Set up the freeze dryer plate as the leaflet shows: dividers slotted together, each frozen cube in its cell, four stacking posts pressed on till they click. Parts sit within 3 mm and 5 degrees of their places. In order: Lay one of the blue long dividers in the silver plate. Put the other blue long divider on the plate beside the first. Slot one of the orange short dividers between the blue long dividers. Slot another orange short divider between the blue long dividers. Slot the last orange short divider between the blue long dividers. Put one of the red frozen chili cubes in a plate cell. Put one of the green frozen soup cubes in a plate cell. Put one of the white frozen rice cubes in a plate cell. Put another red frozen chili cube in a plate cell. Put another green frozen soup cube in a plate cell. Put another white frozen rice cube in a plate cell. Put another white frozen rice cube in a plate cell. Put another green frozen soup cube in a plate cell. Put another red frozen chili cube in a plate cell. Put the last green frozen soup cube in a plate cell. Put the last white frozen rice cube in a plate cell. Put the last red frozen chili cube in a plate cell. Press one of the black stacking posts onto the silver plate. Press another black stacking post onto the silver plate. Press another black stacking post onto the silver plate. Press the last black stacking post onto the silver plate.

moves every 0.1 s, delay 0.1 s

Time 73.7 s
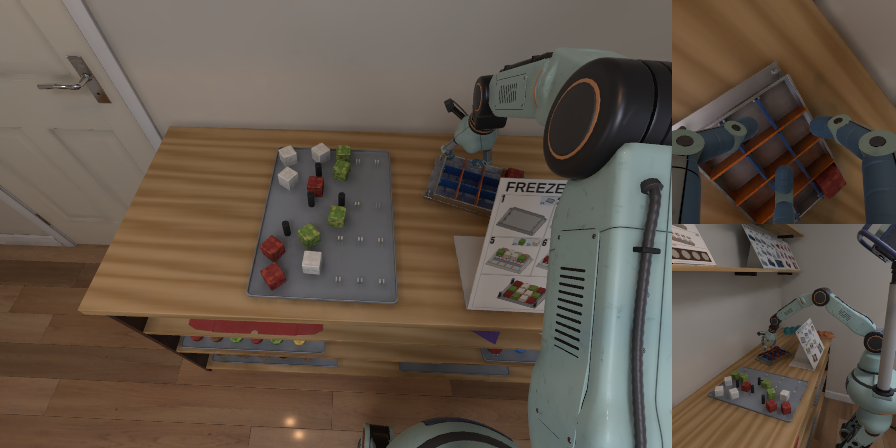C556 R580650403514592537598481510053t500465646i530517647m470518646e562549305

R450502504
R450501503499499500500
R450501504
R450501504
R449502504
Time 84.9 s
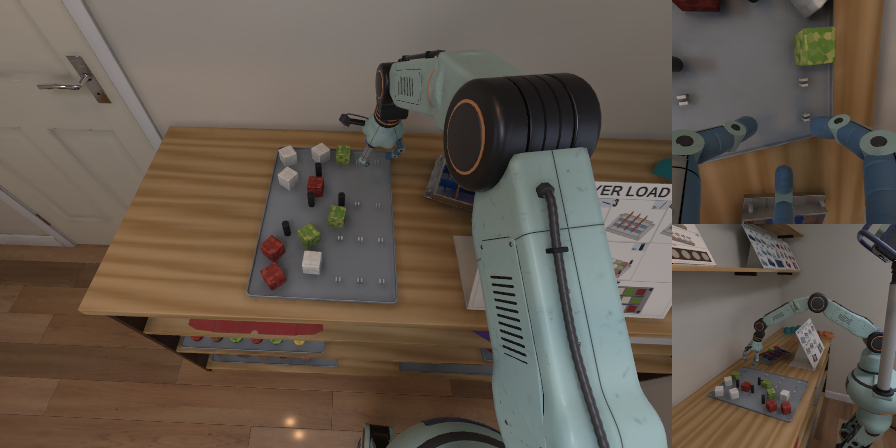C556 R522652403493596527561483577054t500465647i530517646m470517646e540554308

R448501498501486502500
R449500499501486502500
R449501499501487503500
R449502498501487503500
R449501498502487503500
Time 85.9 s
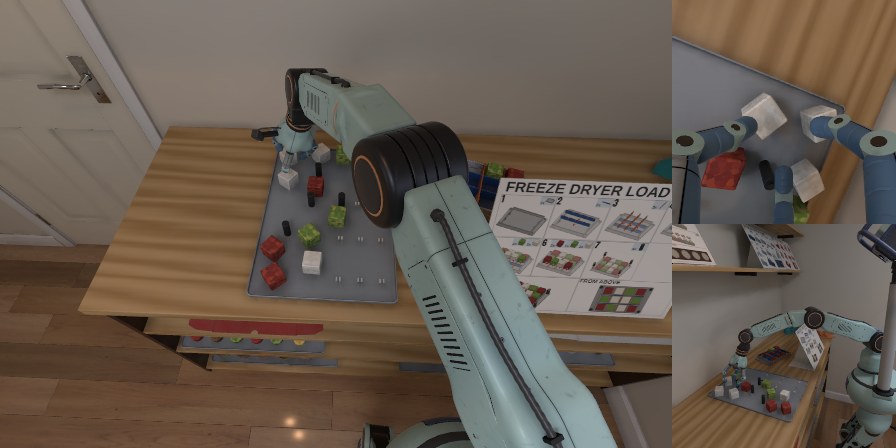C556 R467654402473593523519482596054t500465647i530517646m470517646e518571310

R497511500
hold
R500499500500500500500
hold
hold
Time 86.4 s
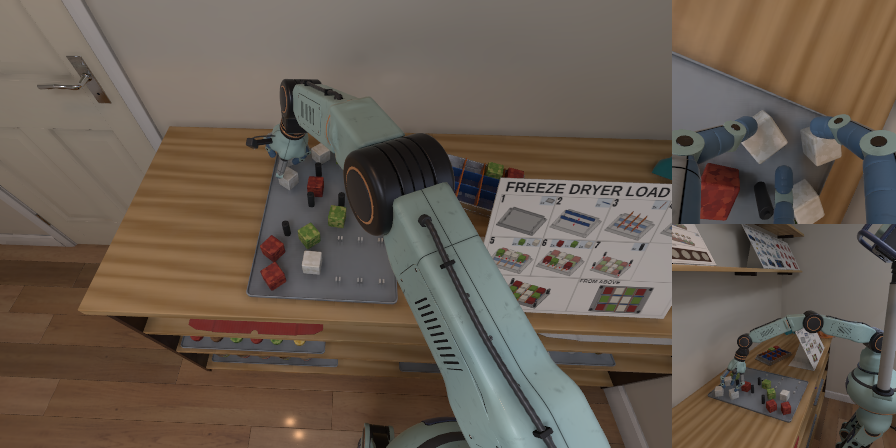C556 R464658401471593523517481597054t500465647i530517646m470517646e516575311

hold
R501506500t500499500i502501500m499501500
R500512500
R500515500
R500513500500500499500
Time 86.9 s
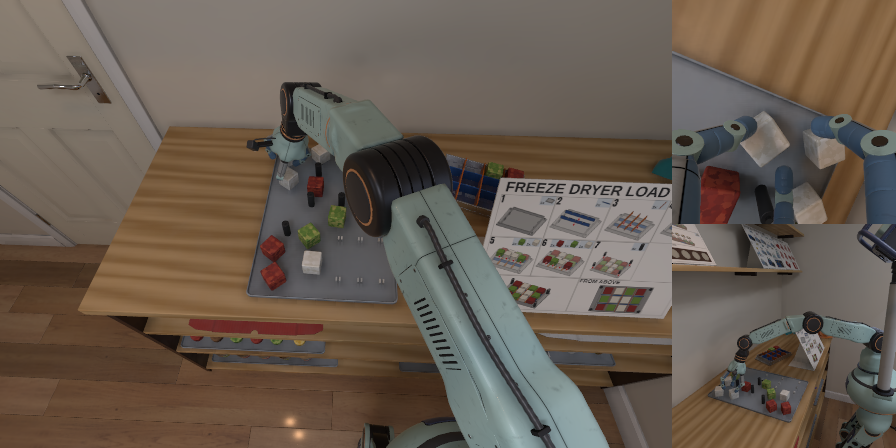C556 R464661401471593523517482597056t500464647i531518646m469518646e516576311

R500508500
hold
hold
Rt500505500i496498500m504497500
hold
Rt500505500i496498500
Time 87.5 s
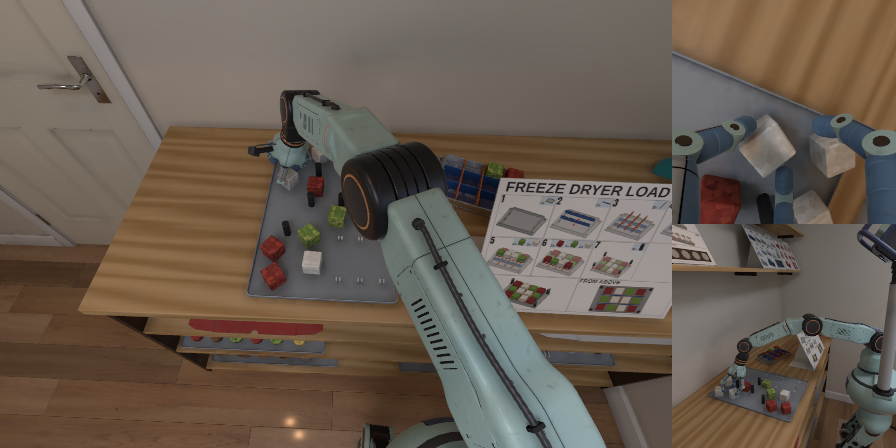C556 R464664401471593523516481597056t500465647i532518646m469518647e516578312

Rt500504500i496498500m504498500
Rt500501500i496498500m501500500
Rt500513496i485491495m516491494
Rt500524489i472484484m530482483
Rt500528486i470482480m533479478
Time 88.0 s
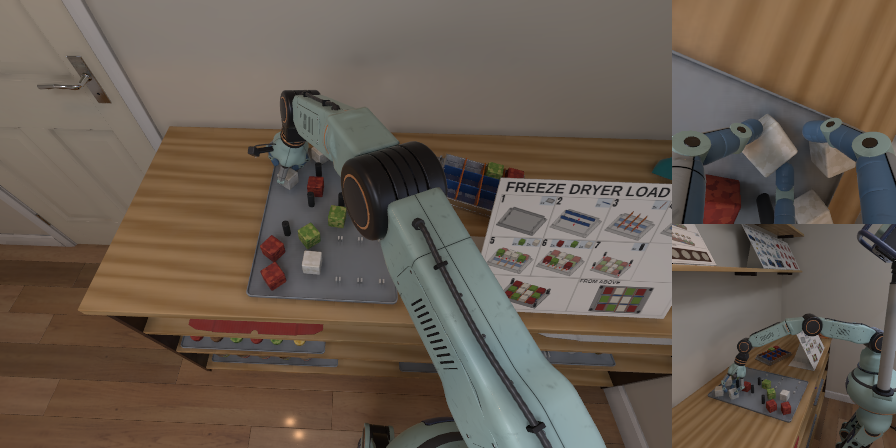C556 R464664401471593523516481597039t500471646i520512644m476517646e516578312

R500498500t500521490i486492491m522479486
R500487500t500517494i503501504m508475493
R501475500t500512497i514508512m496476499
R504463500500501500500t500509498i516509511m494480500
R510459500499503499500t501509498i513508507m495485500
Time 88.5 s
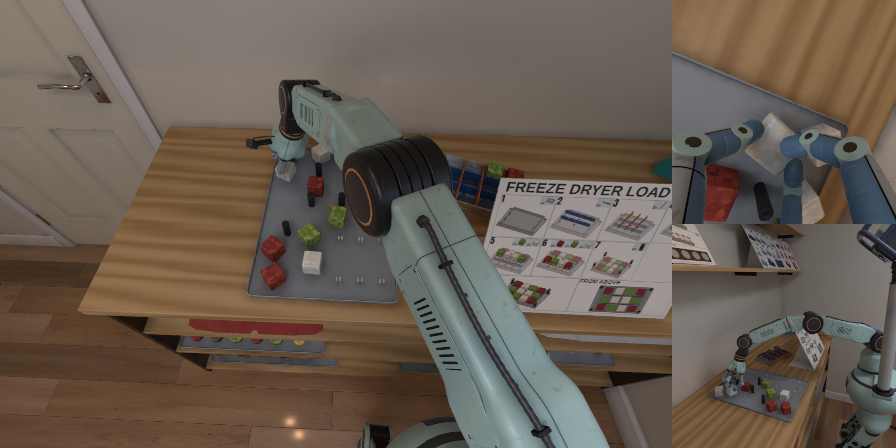C556 R464657401471593523517481597027t500470647i507504639m482518645e516575311

R527470502498508498500t500508498i510506504m500491499
R543487504497512498500t500507498i507504503m502493499
R552496504497514497500t500505498i505503502m503495498
R554499504497515497500t500504498i504502501m503495498
R552499504498515497500i504502501m503496499
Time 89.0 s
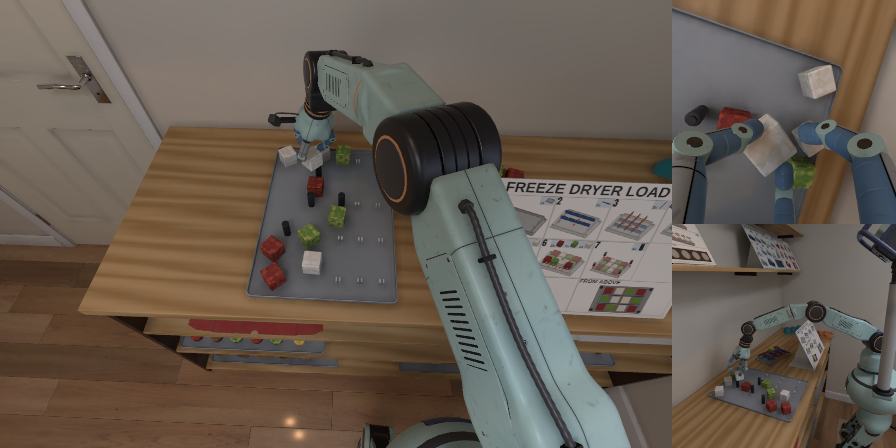C556 R484646403479595524534484593040t500471647i520512645m473516647e524563309

R553500504498515496500t500503499
R553500504498515496500t500504499i501501500m504496498
R553500504499515497500t500506499i497499499m508493497
R552500504499515497500
R552499504499515497500t500507498i496498499m508492497
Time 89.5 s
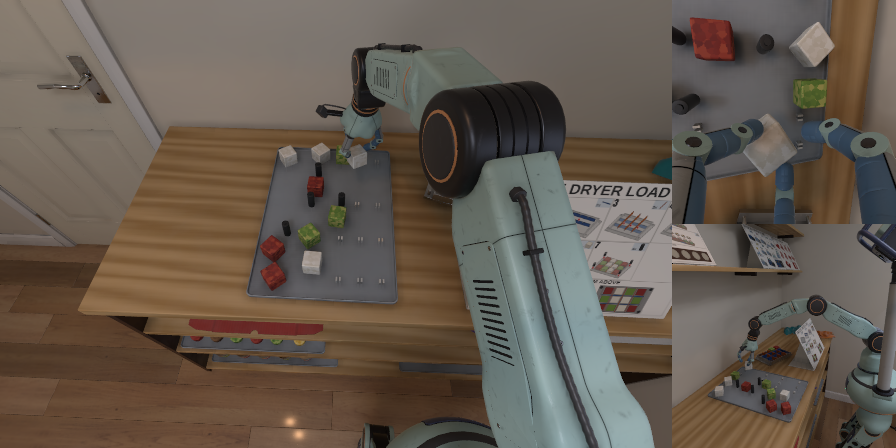C556 R514646405492596526559484579041t500471647i522513645m474516647e535556309

R552499504500516497500t500506498i499499499m506493497
R553500504501516497500t500505498i501500500m505494498
R552500504501515496500t500504499i503501501m503495499
R553500504501515496500i503502501
R553500504502515497500t500503499i503502501m502495499
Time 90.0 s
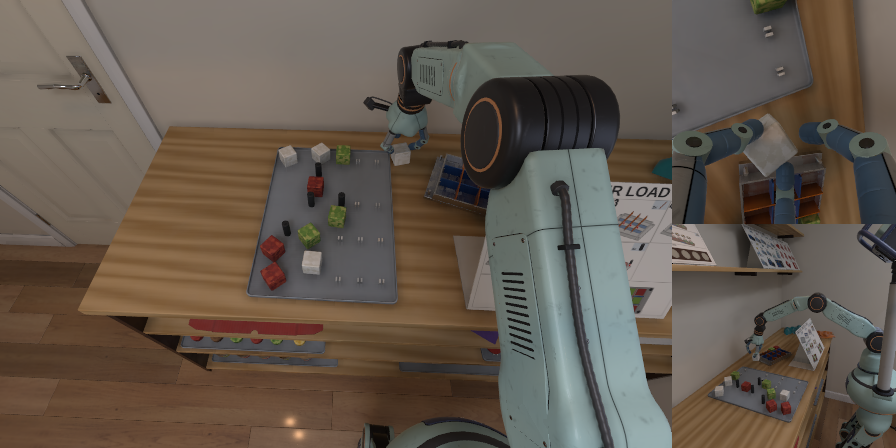C556 R543646408505596527578480559041t500471647i521512645m474516647e546555309

R553500504502515497500m503496499
R553500504502515497500
R552500504503515497500t500504499
R552500504504515497500t500506498i498498499m506494497
R553500504504515497500i497498499m507493497
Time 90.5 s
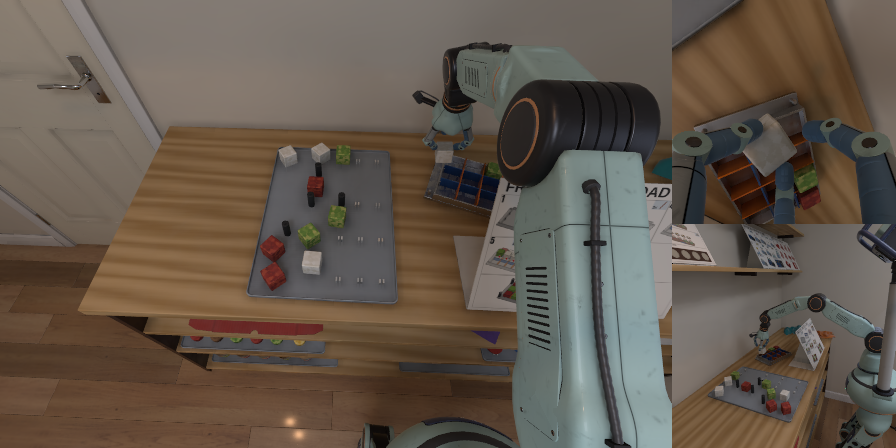C556 R573646410517595528590474534043t500470647i524514646m473516647e556556310

R550501504504514497500t500506498
R543503504504512498500t500507498i497499499
R529508503503508498500
R515514501501505499500t500506498i499500500
R506510501i501500500m505493498
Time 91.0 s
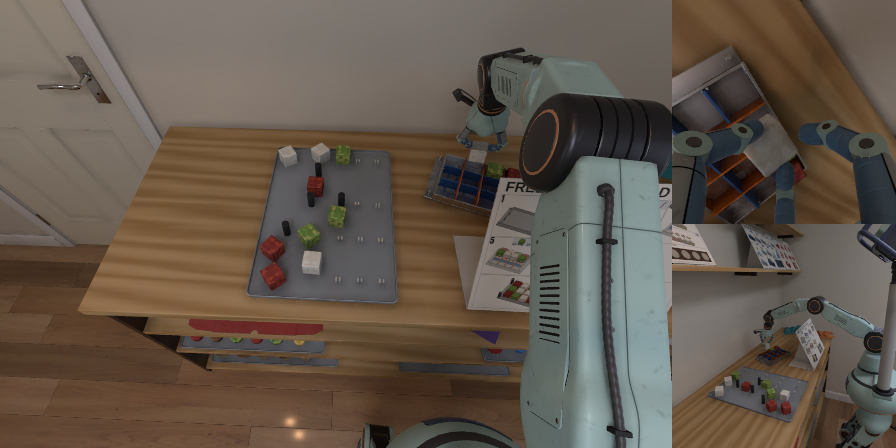C556 R595649412526592528594469512039t500471647i520512645m474516647e565562312

Rt500505498
Rt500505499i502501501m504494499
hold
Rt500507498i499499500m506492497
Rt500506498i499500499
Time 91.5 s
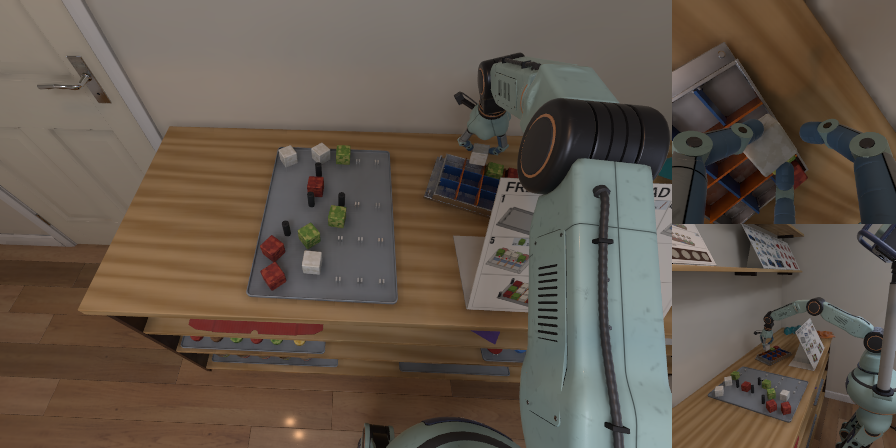C556 R596650412527592528594469511041t500471647i522512645m473516647e566564313

R500501499t500504499i501501500m504494498
R499509498501500499500m503495499
R498517498502500499500t500503499i503501501
R498519498i502501501
R500517499
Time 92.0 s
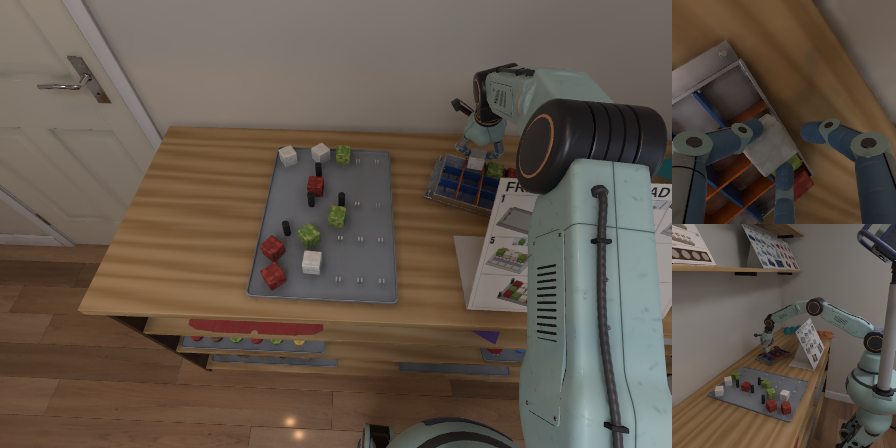C556 R596656411528591530594468510042t500470647i523513645m473516647e565564313

R500515500t500504499m504495498
R500514500t500505499i498499500m506494498
R500509500t500506498i498499499
hold
Rt500504499i500500499m504495498
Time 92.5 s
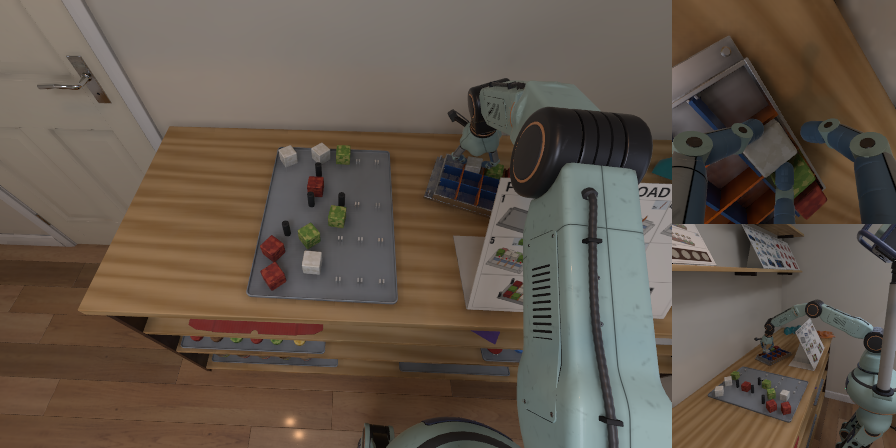C556 R596662411528591530594468510041t500471647i522513645m473516647e566567314

Rt500503499i501501500
hold
Rt500505499i499500500m506493498
Rt500505499i498499500m506494498
Rt500502500i499499500m502498500
Rt500499500i502501500m499501500
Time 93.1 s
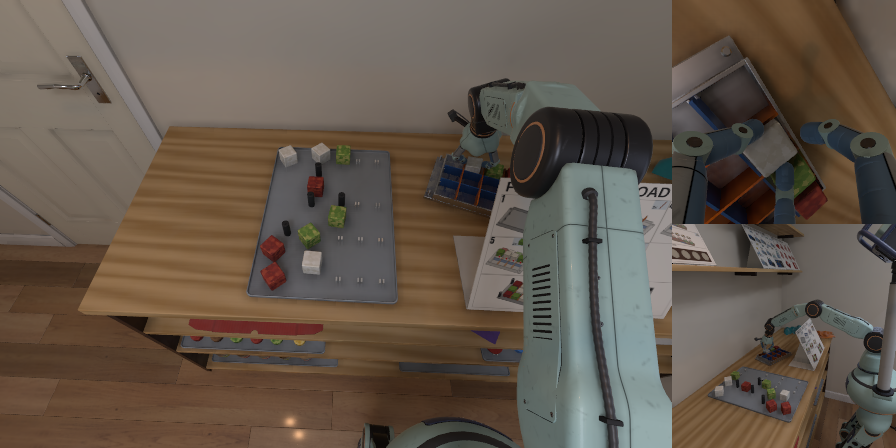C556 R596662411528591530594468510041t500471647i521512645m473517647e566567314

Rt500496500i504502500m497502500
Rt500494499i506503500m495502499
Rt500495500
hold
Rm499500500
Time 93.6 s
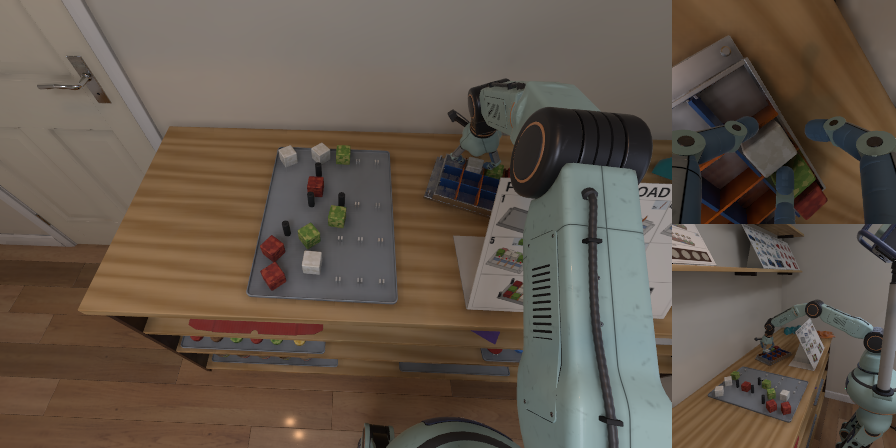C556 R596662411528591530594468510052t500465647i526515645m469519647e566567314

hold
R500498500
R500494500
R500485500i501501500m501499500
R497477499i502501501
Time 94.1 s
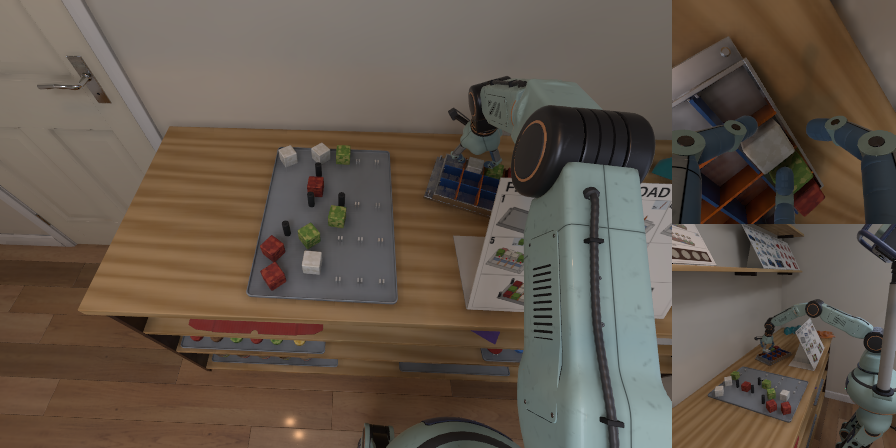C556 R596660411528591530594468510053t500465647i527515645m468519647e566567314

R485475497500499501500i502502501m502498500
R471478495500498501500i502501501
R459488494500497501500m501499500
R451497493500496502500
R448501492500496503500
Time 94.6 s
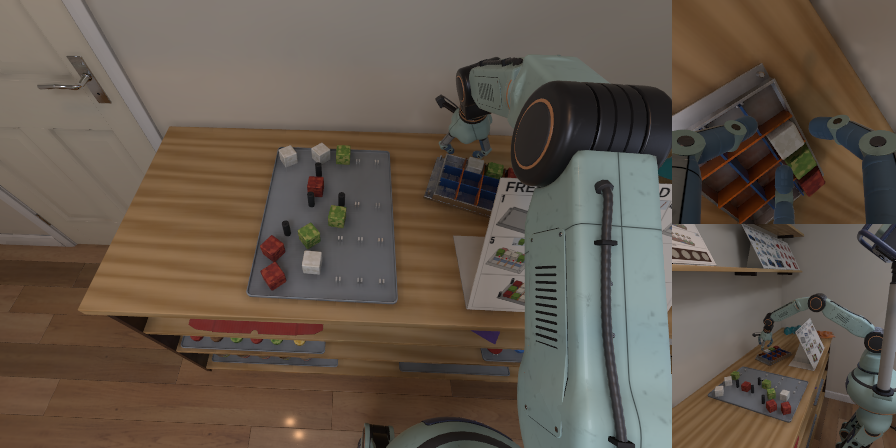C556 R581650409525592531594469514054t500465647i529517646m470518647e560557311

R448501492500496503500
R448502492499496502500
R449502492500496502500
R450502493500496503500
R449501493500495503500
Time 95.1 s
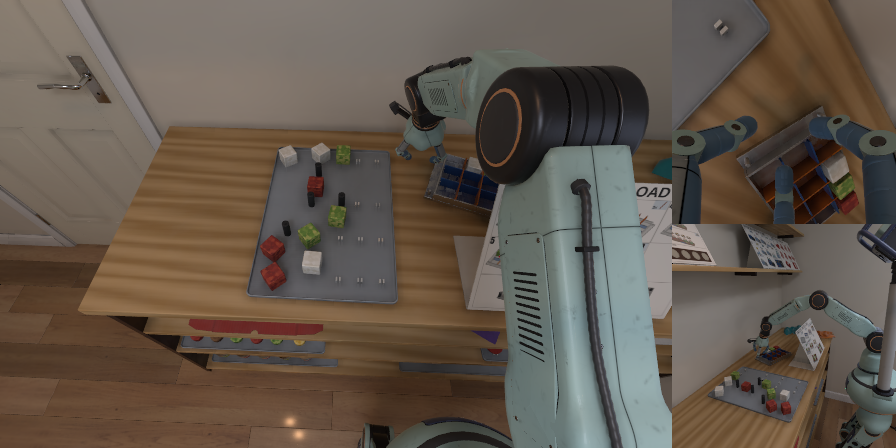C556 R553651404519592533594473521054t500465647i529517646m470518647e548551308

R449501492500495502500
R449501492500496502500
R449502492500496503500
R448502492500496503500
R448502492501496502500
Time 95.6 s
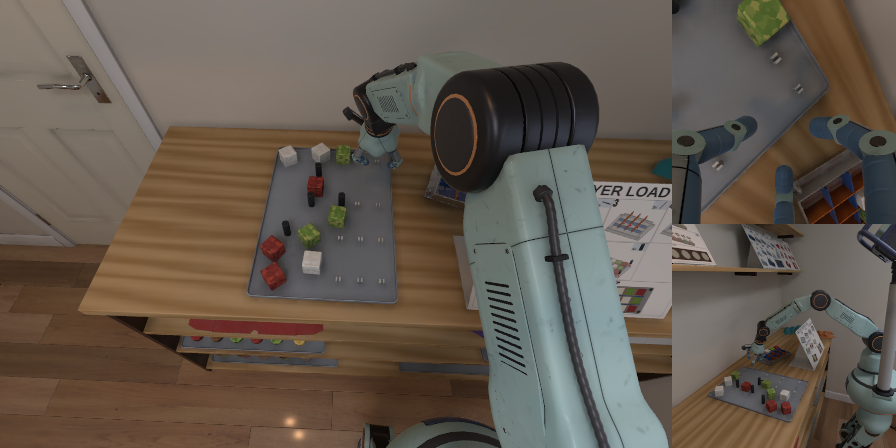C556 R524652400512593535593477528054t500465647i529517646m470518647e536550305

R449502492501496502500
R449501492501496503500
R449501493501495503500
R454503493500496502500
R459506494500497502500
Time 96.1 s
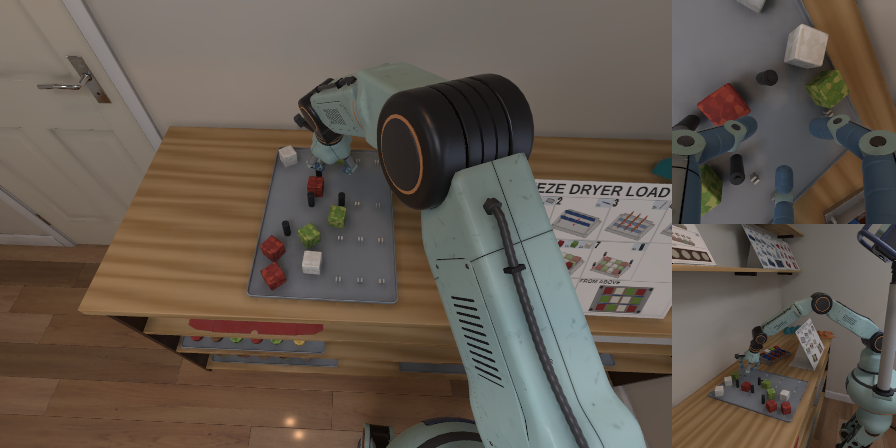C556 R496653396506593537591480535054t500465647i529517646m470518647e524552303

R472511496
R487515498501498501500
R496511500
R500503500500500500500
hold
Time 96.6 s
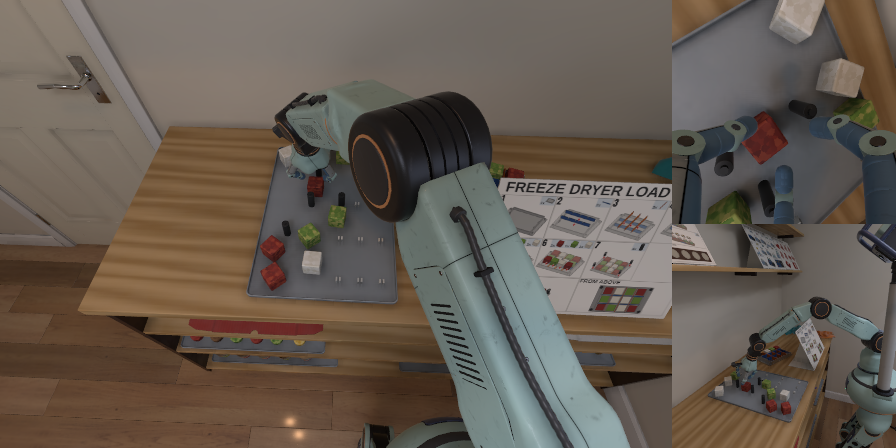C556 R486658395504592538591481538054t500465647i529517646m470518647e517556303

hold
hold
R500507501t500499500i502501501m499501500
R501513501499500500500
R501515501i502501500
R501513501m499500500
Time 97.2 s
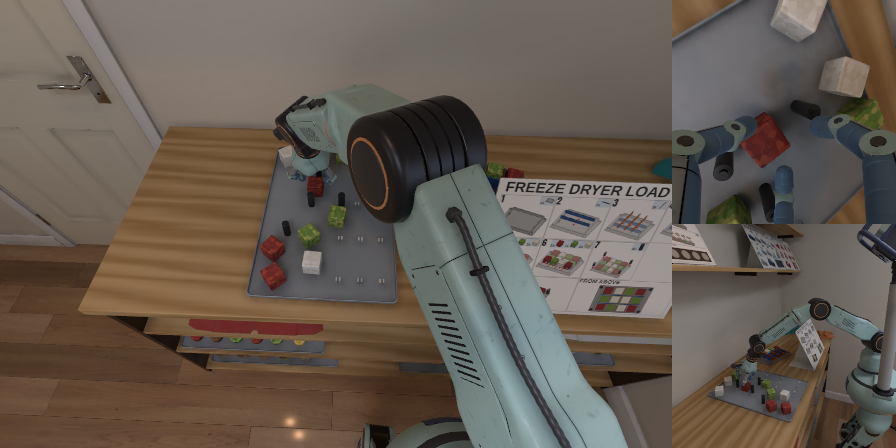C556 R486661395504593537591481538055t500464647i531517647m469518647e517558304

R500508500
hold
hold
hold
Rt500506499i496498500m504497500
hold
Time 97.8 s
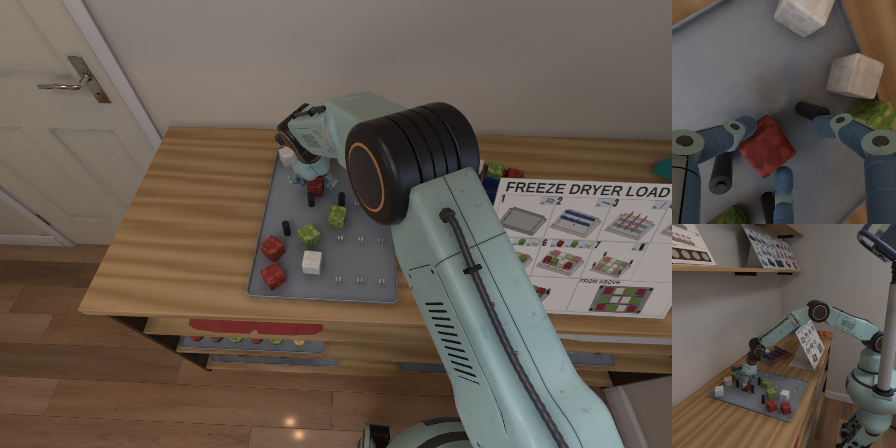C556 R486664395504593537591481538057t500464647i532518646m469518647e517561305

Rt500506500i496498500m505498500
Rt500504500i496498500m504498500
Rt500505498i493496498m508496497
Rt500518493i478487490m523486489
Rt500528486i468481480m534479478
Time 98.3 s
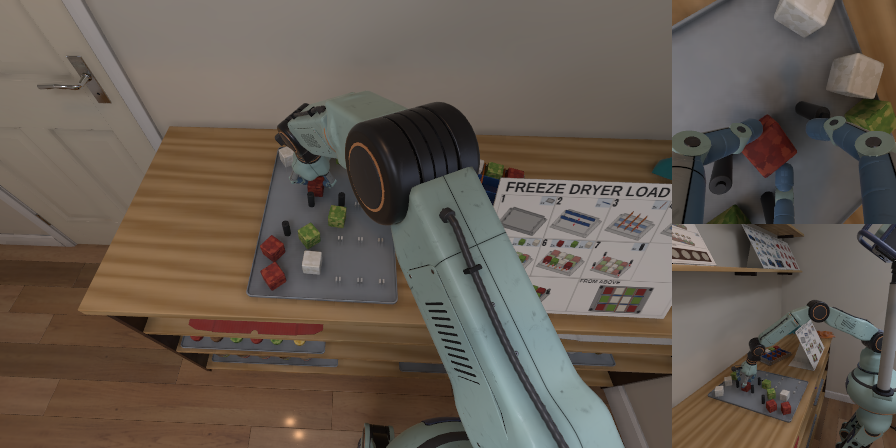C556 R486664395504593537591481538045t500470647i526515646m473517647e517560305

Rt500525488i475486485m529479482
R500494500t500522491i491495496m519475488
R500483500t500516495i509505509m502474496
R501471500t500511497i516509512m494476499
R503461500t501509497i516509509m493481499
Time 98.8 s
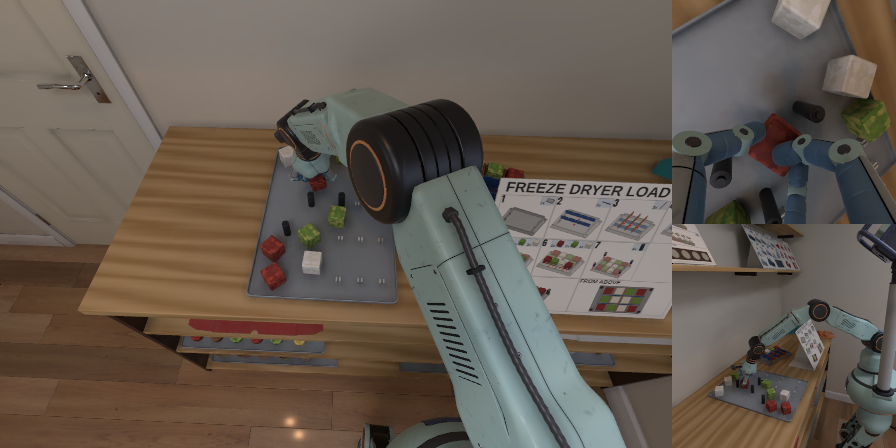C556 R486661395504593537591481538019t500472646i500500634m488522643e517559304

R514464502499501500500t501509497i512507505m497487499
R531477507499502499500t500507497i509505503m501492498
R543490510499504498500t500505498i507504502m503494498
R548497511499505498500t500504499i506503502m504495498
R549499511499504498500i504503502
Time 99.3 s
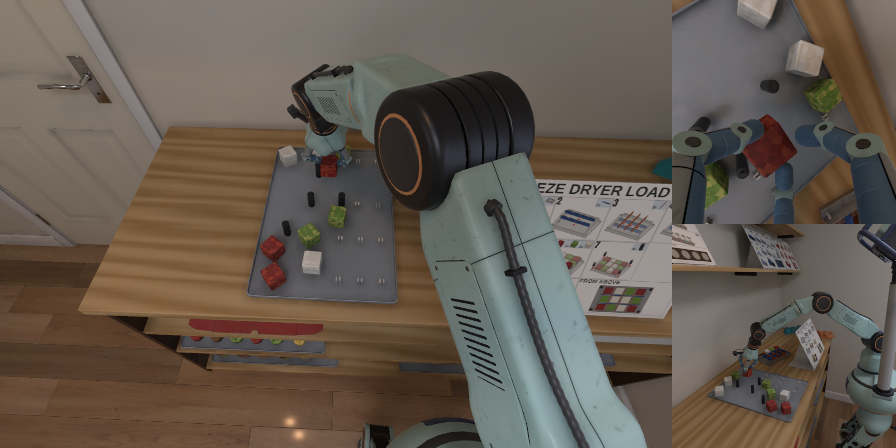C556 R498646398506593536592480535039t500471646i518510644m473516647e524550302

R549500511499504497500t500506498i499500500m509492497
R549500511499505497500t500509497i495497498m511491496
R549500512499505498500
R549500512499504498500t500508498i497498499m508491497
R550500511500505497500t500507498i501501500m506491497
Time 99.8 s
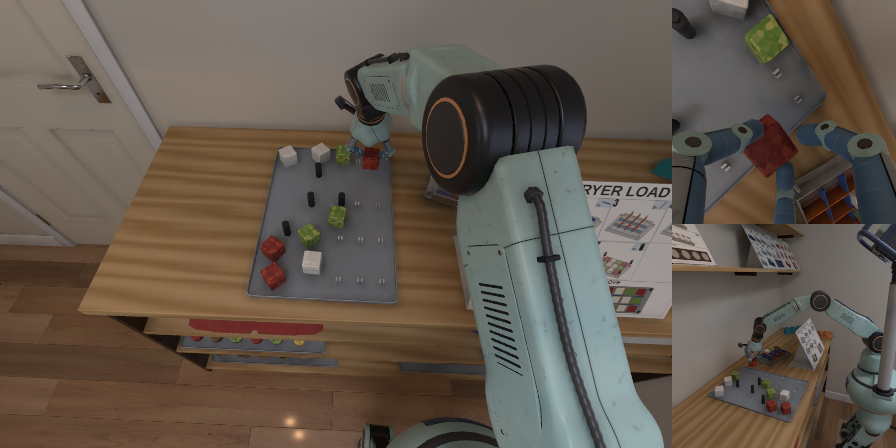C556 R525646404513593533593478528037t500471646i518510644m475516647e535551306

R549499511500505497500t500505498i503502501m504492498
R549500511500504497500t500504499i504503502m503493499
R549500511500504498500i504502502m502495499
R548500511500505498500t500505499i501501501m504493498
R548500511500505497500m505494498
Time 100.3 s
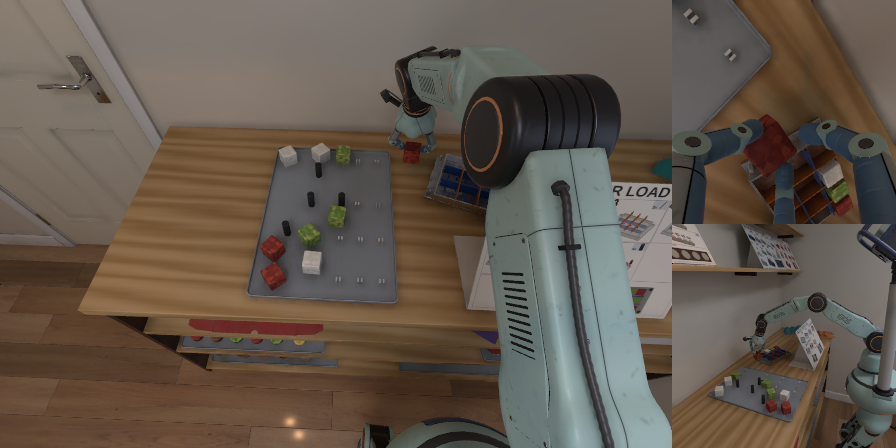C556 R552646410519593531594474520041t500470647i521512645m473516647e547555309

R548500511500504497500i501500500m504494498
R547500511500504497500t500504499m504495498
R543502510500504498500i502501501m503496499
R532507507500503498500t500503499i502501501
R519512504
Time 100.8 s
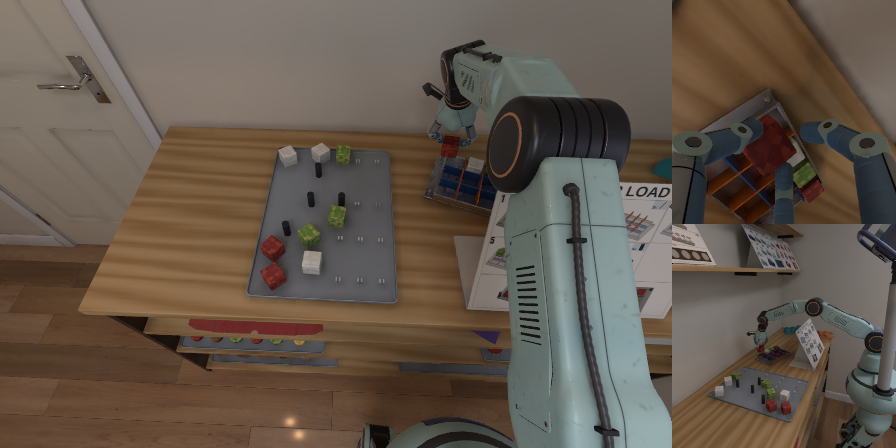C556 R578647416525592529595470512042t500470647i522512646m473516647e557564314

R508511502i501501500
Ri501501500m503497499
hold
R500500500t500504499i499499499m505496498
Rt500505499i498498499m506494498
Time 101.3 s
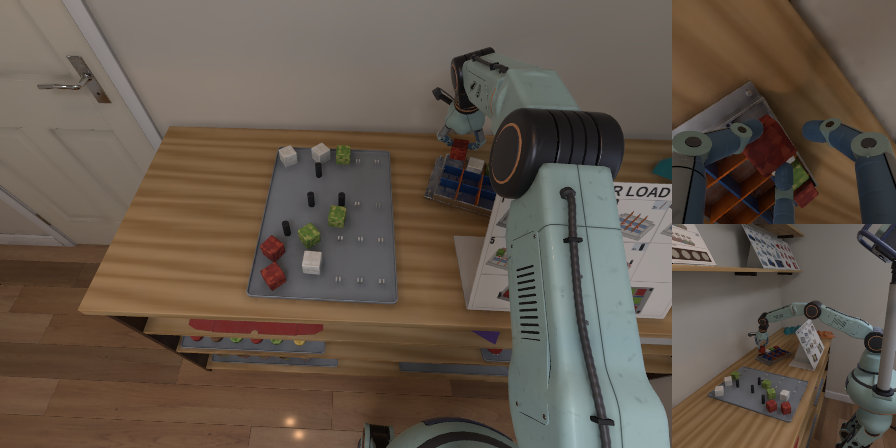C556 R584651417527592529594469511043t500470647i524514646m473516647e560568315

R500500500500501500500t500506498i497498498m507494497
Ri497498499m507493497
Rm506493497
R499504499501500500500i499500500m505493498
R498513498502500499500
